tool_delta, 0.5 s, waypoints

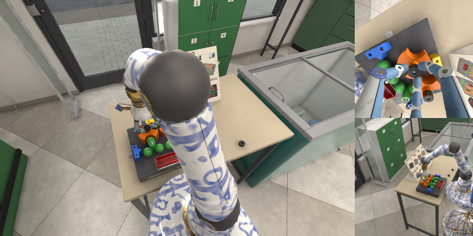R -133 573 414, 0 100 0, 55 0 83, 28, tips 0 -22 146, 21 6 146, -13 18 146. Base. Head -21 51. Camera 693, 0 78 63, 100 0 0

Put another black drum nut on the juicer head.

R481508475500500486514t500493501i504508501m489497501 B500500500
